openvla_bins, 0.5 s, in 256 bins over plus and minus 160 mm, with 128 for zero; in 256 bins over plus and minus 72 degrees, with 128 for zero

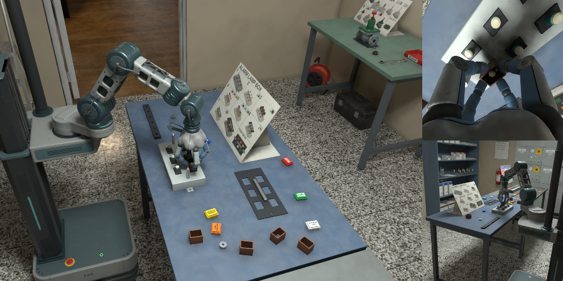R -76 84 1498, -4 80 60, 95 -17 27, 30, tips 0 -25 156, 29 0 158, 0 24 155, -30 0 157. Base. Camera 1045, 3 -80 -60

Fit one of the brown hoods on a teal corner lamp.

128 123 125 128 128 128 66 128 121 129 141 128 130 128 135 129 115 128 130 128 128 128
